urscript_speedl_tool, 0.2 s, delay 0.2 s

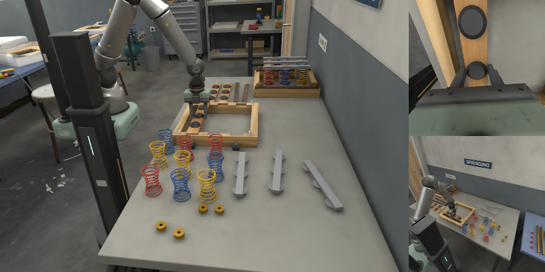R -60 572 1233, 0 100 0, 99 0 -16, 50. Base. Camera 628, -3 48 88, 100 6 0

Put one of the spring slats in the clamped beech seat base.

speedl(in_tool([-0.002, 0.001, 0.003, 0.00, 0.00, 0.00]), a=5)
rq_move(163)
set_base([0.000, 0.000, 0.00])
